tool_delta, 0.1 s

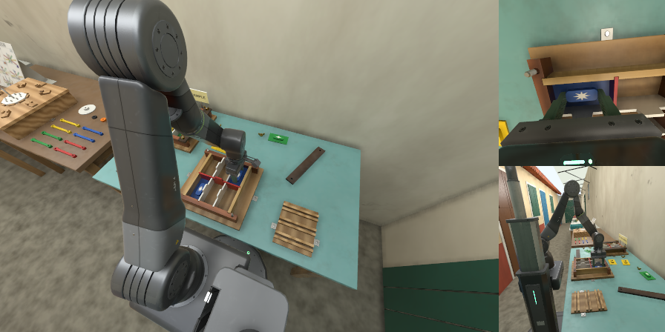R -52 653 392, 0 100 0, -36 0 -93, 59. Base. Head -68 56. Camera 710, 0 83 56, 100 0 0

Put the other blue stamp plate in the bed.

R499500516500500500490 E500500
